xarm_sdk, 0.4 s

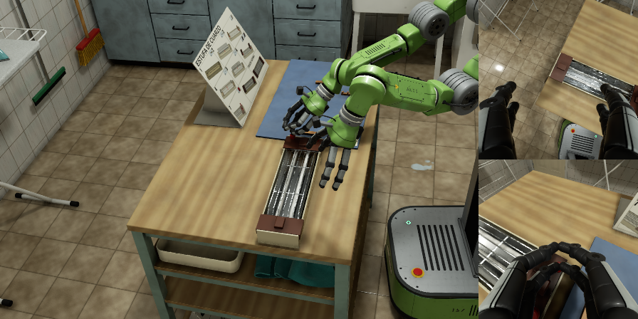R 601 24 99, 69 24 -68, 33 -94 1, 0, tips 18 -5 147, 18 7 147, -18 8 147, -18 -4 147. L 504 400 274, 43 8 -90, 21 -98 1, 126, tips 18 74 147, 18 -74 147, -18 -74 147, -18 74 147. Base. Camera 527 1486 1246, 13 -75 -65, -99 -9 -10
right.set_servo_cartesian([600.6, 23.7, 99.3, 179.3, -47.0, 20.0])
right.set_gripper_position(0)
right.move_thumb(18.4, -5.4, 146.7)
right.move_index(18.4, 7.1, 146.9)
right.move_middle(-18.4, 8.2, 146.8)
right.move_ring(-18.4, -4.2, 146.6)
left.set_servo_cartesian([504.4, 399.8, 273.6, 179.1, -26.1, 12.7])
left.set_gripper_position(850)
left.move_thumb(18.4, 74.0, 146.6)
left.move_index(18.4, -74.1, 146.5)
left.move_middle(-18.4, -74.1, 146.5)
left.move_ring(-18.4, 74.1, 146.5)
base.move(0.0, 0.0, 0.0)

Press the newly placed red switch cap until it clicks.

right.set_servo_cartesian([598.8, 24.2, 90.2, 180.0, -47.1, 19.5])
right.move_thumb(18.4, -2.0, 145.1)
right.move_index(18.4, 1.6, 145.3)
right.move_middle(-18.4, 3.8, 145.0)
right.move_ring(-18.4, -0.1, 144.5)
left.set_servo_cartesian([504.3, 399.8, 273.7, 179.0, -26.1, 12.7])
base.move(0.0, -0.1, 0.0)
